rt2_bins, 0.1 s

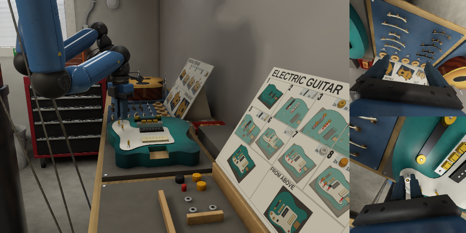R 312 25 954, 0 0 -100, 55 -84 0, 17. L 352 286 1056, 37 0 -93, 0 100 0, 94. Base. Camera 151 -1036 1260, 32 90 -28, 94 -33 1

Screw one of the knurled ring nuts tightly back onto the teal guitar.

0 128 128 125 128 128 128 234 128 128 128 128 128 128 0 128 128 128
